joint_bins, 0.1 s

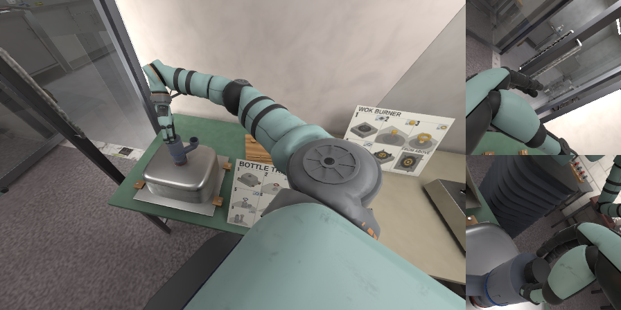R joints 76 42 -61 53 -115 134 18, 516 -211 296, 1 1 -100, -78 63 0, 40, tips 13 13 104, 18 65 105, 3 66 105. L joints 15 33 -6 132 47 -54 131, 481 149 432, 43 -90 10, -88 -39 27, 81, tips 13 10 103, 18 -89 104, 3 -89 105. Torso joints 323. Base. Head -46 49. Camera 74 -56 708, 42 -47 -78, -72 -70 4

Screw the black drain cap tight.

143 118 94 116 124 144 71 127 128 128 128 128 128 128 128 128 128 128 128 128 128 128 128 128 255 128 128 128 128 128 128 128 128 128 128 128 128 128 128 128
